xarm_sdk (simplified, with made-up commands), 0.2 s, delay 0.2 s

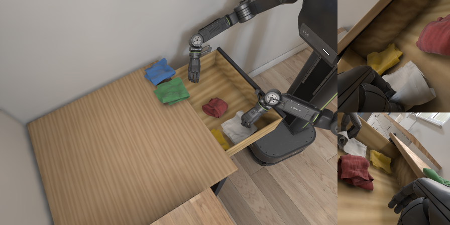R 512 -272 760, 12 21 -97, 46 86 24, 29, tips 13 19 105, 18 60 106, 3 60 105, -10 61 102, -23 62 92. L 394 50 701, 8 1 -100, -99 -12 -8, 0, tips 13 -31 106, 17 -43 106, 3 -42 106, -11 -38 102, -23 -40 92. Base. Camera 873 429 1802, -11 -48 -87, -92 38 -9
right.set_servo_cartesian([512.4, -272.2, 760.3, 165.9, 0.0, 151.9])
right.set_gripper_position(308)
right.move_thumb(12.8, 18.6, 104.9)
right.move_index(17.6, 60.3, 105.7)
right.move_middle(3.2, 60.4, 105.2)
right.move_ring(-10.4, 60.9, 102.1)
right.move_little(-23.4, 62.2, 92.1)
left.set_servo_cartesian([394.4, 49.9, 701.1, -175.3, 0.0, -83.0])
left.set_gripper_position(0)
left.move_thumb(12.6, -31.1, 105.8)
left.move_index(17.0, -42.9, 105.7)
left.move_middle(3.4, -42.0, 106.5)
left.move_ring(-10.8, -37.8, 101.8)
left.move_little(-23.2, -39.8, 92.0)
base.move(0.0, 0.0, 0.0)

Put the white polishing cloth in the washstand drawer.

right.set_servo_cartesian([512.6, -272.1, 760.2, 165.9, 0.0, 151.9])
right.set_gripper_position(306)
right.move_thumb(12.9, 18.6, 104.9)
right.move_index(17.5, 60.1, 105.7)
right.move_little(-23.4, 62.1, 92.1)
left.set_servo_cartesian([392.3, 50.1, 700.0, -176.0, 0.1, -83.2])
left.move_thumb(14.6, -53.1, 96.9)
left.move_index(17.0, -31.9, 101.6)
left.move_middle(3.4, -37.0, 103.5)
left.move_ring(-10.9, -40.8, 102.8)
left.move_little(-24.2, -42.8, 93.0)
